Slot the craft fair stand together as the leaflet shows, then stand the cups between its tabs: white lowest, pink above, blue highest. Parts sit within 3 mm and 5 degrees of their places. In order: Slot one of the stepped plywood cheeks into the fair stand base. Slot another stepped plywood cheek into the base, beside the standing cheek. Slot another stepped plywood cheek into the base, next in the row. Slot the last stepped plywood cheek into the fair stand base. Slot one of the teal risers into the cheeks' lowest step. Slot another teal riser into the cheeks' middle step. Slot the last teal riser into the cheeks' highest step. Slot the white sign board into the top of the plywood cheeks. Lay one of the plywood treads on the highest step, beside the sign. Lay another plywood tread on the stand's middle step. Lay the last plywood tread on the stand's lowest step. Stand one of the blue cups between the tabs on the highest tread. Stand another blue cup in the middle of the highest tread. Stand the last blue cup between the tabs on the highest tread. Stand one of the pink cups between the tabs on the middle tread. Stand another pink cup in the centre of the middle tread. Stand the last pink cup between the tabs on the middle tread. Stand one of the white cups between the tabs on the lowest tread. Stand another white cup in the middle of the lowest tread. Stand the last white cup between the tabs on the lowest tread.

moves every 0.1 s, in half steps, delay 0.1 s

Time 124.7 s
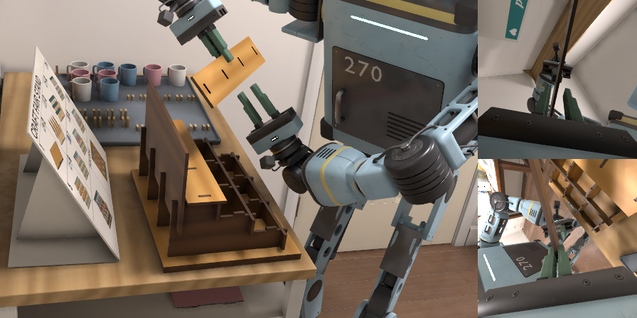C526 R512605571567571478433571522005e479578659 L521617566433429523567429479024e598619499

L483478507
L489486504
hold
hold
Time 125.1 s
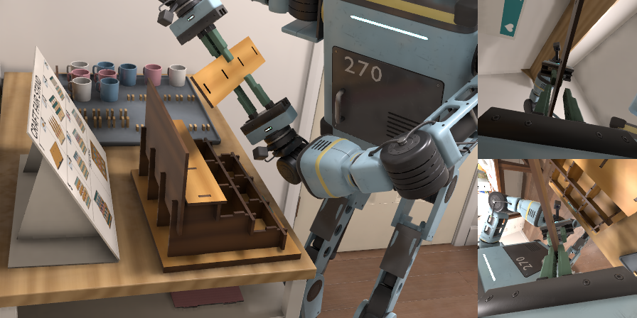C526 R512605571567571478433571522005e479578659 L518613567433429522567430478024e597618500

L500500500500500500476
hold
hold
hold
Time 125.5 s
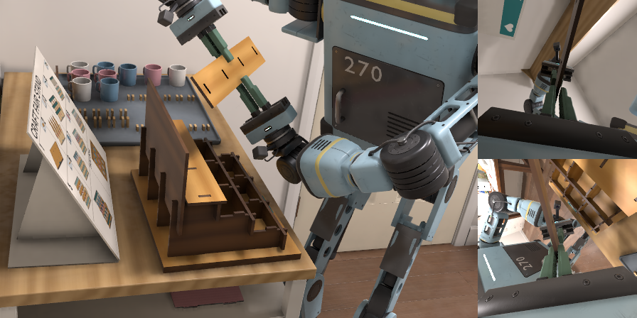C526 R512605571567571478433571522005e479578659 L518613567433429522567429478005e597618500

hold
hold
R500500500500500500519
hold
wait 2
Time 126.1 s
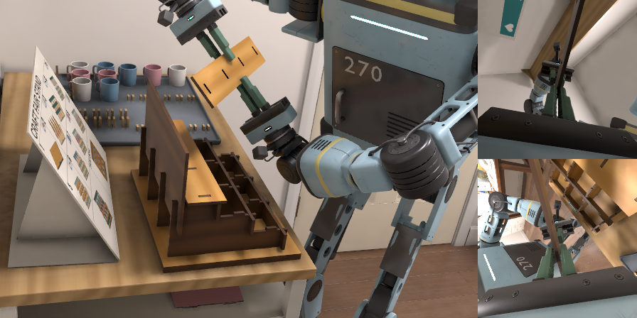C526 R512605571567571478433571522024e479578659 L518613567433429522567429478005e597618500

R489492504 L506506496499498497500
R473478509500502500500 L518518491499494493500
R461480516504510500500 L530528484500488487500e527512482
R454502524512522499500 L538534481502482479500e537516476
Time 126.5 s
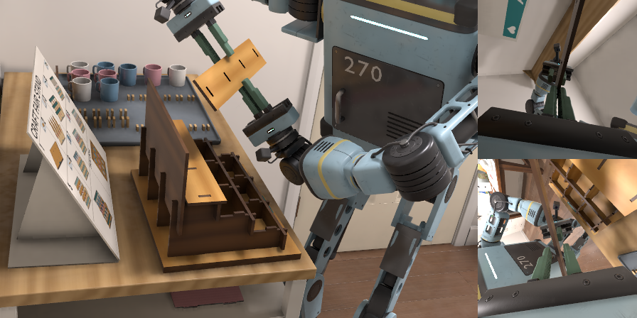C526 R508602572567571477433571523024e480577661 L521616565430432521565427481005e600619497

R450520529513532500500 L540538478502480474500
R447528530515534501500 L535540475501478471500
R448526528516534499496 L524536470501478471500
R448526528514534498500 L513538466501478471500
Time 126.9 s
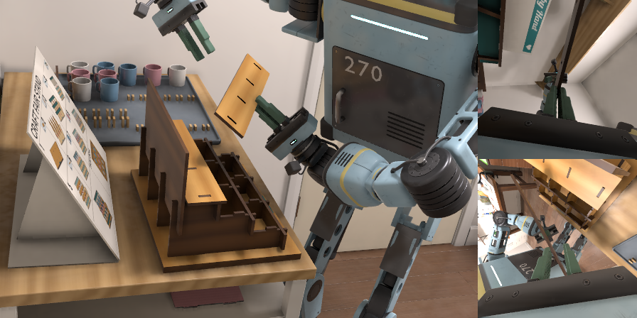C526 R498606578561573470441567545024e485576669 L529624560415448508551415489005e610624492

R448526528513534500500 L501538462500478473500e524512492
R449526530515534501500 L491538460500478473500e515508496
R447526530515534501500 L485538459501478471500e512508499
R447526530516534499500 L481540457501476471500e511508501
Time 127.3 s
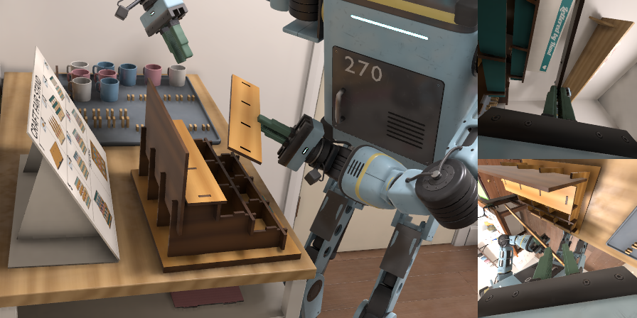C526 R486612584552577463456561566020e489574675 L529632552406467493533406496005e615627491

R450526529516534499500e514502516 L482538455501476471500e506506501
R450526529515534501500 L484538456501478471500
R449526530515534501500 L485540459501480471500
R449526530513534500500 L484538461500480473500
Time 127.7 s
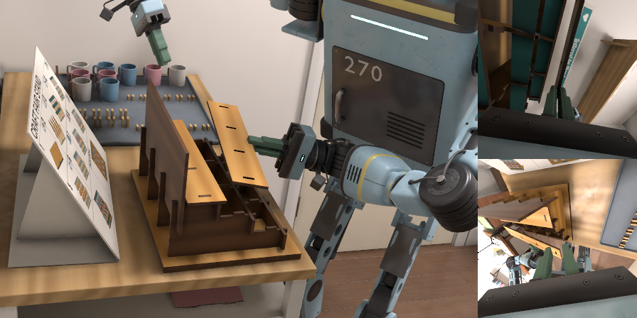C526 R475617591543581460476553581020e492574678 L525641543403489476512401499005e616628491

R449526530513534500500 L479538465501484480500
R449528530516534499500 L473536478501492489500
R447528530516534499500 L477526488e488500510
R449526530515534501500 L489512495500498500500e491498504
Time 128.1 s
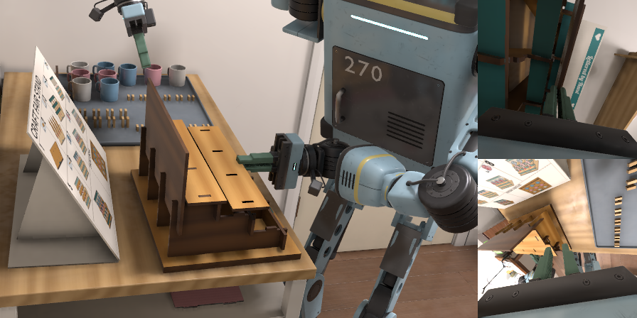C526 R464623597533585460498543590020e493574679 L520649536405501467499400499005e614629493

R448526532515534501500 L498502499
R450526533515534501500
R448526532513534500500
R448526532515534501500
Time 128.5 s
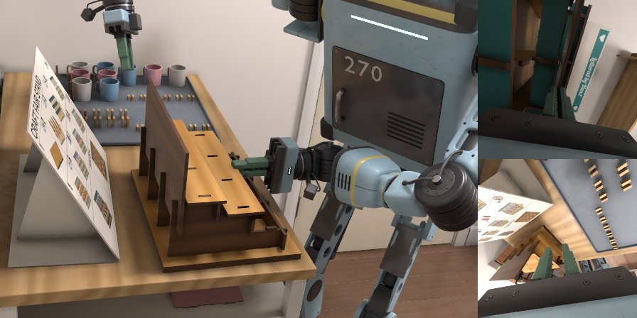C526 R453629604523590462522533592020e493573679 L520650536406501467499400499005e614629494

R448526532515534501500
R451526531515534501500
R450526533516534499500
R450526533516534499500
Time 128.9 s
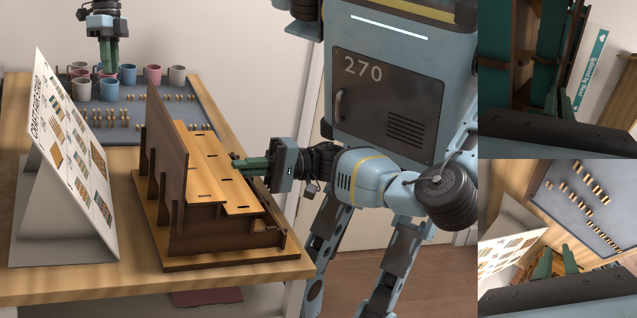C526 R442635611514594468545523586020e491574677 L519650536406501467499400499005e614629494

R450526533513534500500
R450526533513534500500
R450526533515534501500
R450524533515534501500
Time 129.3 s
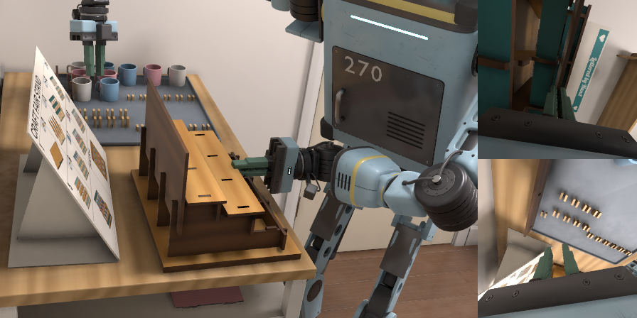C526 R431640618508597476566513574020e488576674 L520650536406501467499400500005e614629494

R452524534515534501500
R452526534515534501500
R452526534515532501500
R452524534516534499500
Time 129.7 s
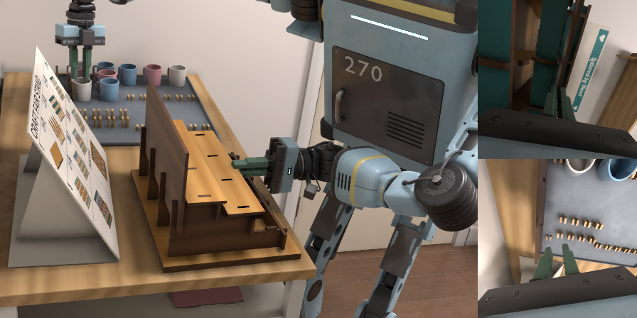C526 R420646626503599485583506556020e484579668 L520650536406501467499400499005e614629494

R452524534516534499500
R453524532515534501500
R461526530513528500500
R471528521511520501500e483510462
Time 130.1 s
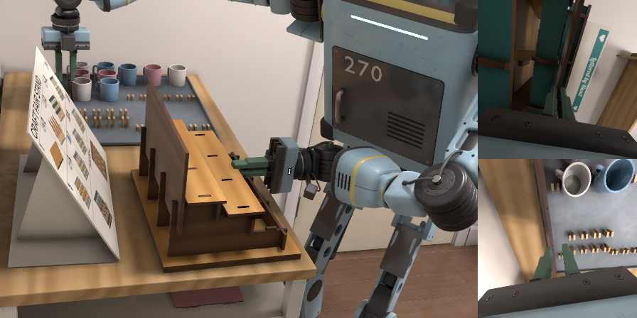C526 R409651633502600496594500533020e479584658 L519650536406501467499400499005e614629494

R482522513506512501500
hold
hold
hold
